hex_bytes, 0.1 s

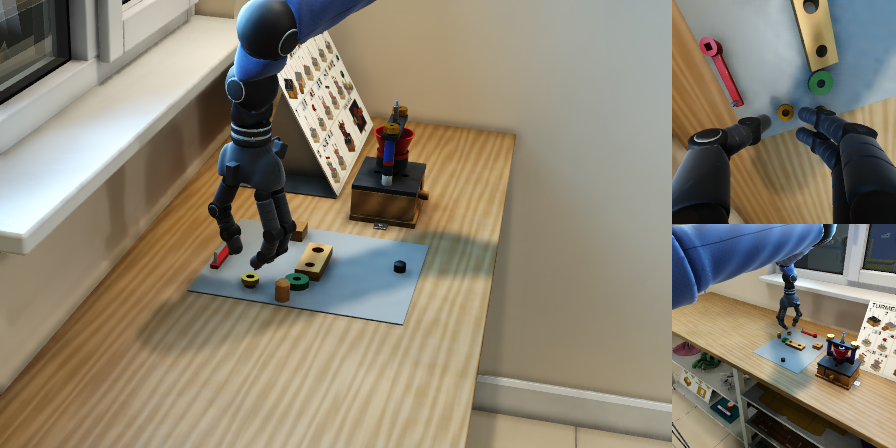R -93 745 1494, 1 100 0, 81 0 -59, 33, tips 0 -28 176, 15 27 178, -15 27 178. Base. Camera 814, 2 42 91, 100 -6 0

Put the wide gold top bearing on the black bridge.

8018018657FA7EC800C88800800800800800800800800800800800800
